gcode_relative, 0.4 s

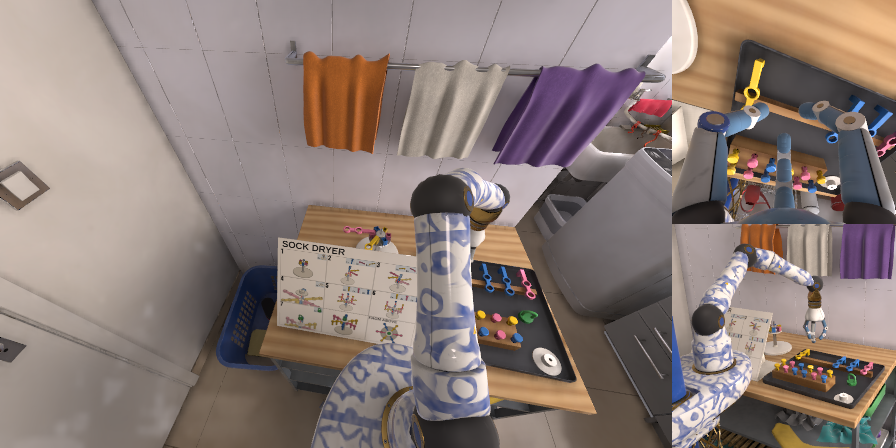R 557 -151 119, 0 2 -100, -20 -98 -2, 40, tips 0 -28 147, 24 14 146, -24 14 147. Base. Camera 18 165 797, 66 11 -74, 17 -99 0

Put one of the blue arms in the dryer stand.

G91 G1 X4.5 Y-100.3 Z-24.1 A-0.6 B0.1 C6.6 S40.3
